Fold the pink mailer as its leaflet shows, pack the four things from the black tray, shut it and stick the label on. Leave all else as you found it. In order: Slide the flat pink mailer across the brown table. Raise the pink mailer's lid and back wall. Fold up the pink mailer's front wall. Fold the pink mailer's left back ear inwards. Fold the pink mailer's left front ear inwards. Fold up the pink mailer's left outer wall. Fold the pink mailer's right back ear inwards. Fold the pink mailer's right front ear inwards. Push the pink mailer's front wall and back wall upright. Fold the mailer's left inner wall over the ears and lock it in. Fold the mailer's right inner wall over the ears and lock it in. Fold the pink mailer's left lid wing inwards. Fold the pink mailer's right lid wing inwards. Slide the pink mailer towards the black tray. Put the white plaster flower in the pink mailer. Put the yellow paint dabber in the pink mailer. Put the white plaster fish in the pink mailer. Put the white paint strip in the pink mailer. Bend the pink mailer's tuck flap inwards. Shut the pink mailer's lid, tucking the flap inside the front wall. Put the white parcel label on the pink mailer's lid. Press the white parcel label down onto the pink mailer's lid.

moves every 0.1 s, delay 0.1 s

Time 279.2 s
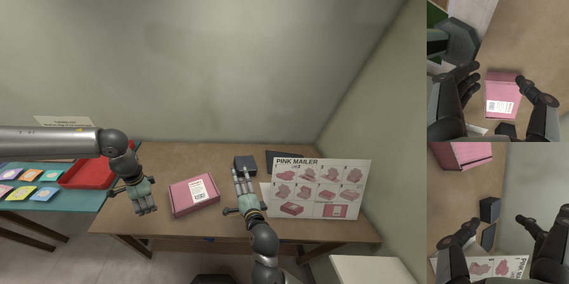C541 R528637329492542590484410541065t500458645i523603629m500540647r477602629e593633226 L433638319500600500462500592065t500542645i523460647m500460647r477459647e376535287 E500541

done
